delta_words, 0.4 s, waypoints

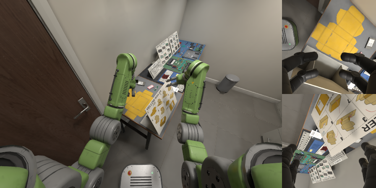R 271 473 519, 0 84 55, -100 0 1, 126, tips 18 -74 147, 18 74 147, -18 74 147, -18 -74 147. L -65 477 449, 0 98 21, 1 -21 98, 40, tips 18 28 131, 18 -28 131, -18 -28 131, -18 28 130. Base. Camera 812, 0 75 66, 100 0 0

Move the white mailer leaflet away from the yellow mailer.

R right 1 tipaway 0r500500500 L right 1 tipaway 0 open 1t500500500i500499500m500499500r500501500 B503441543
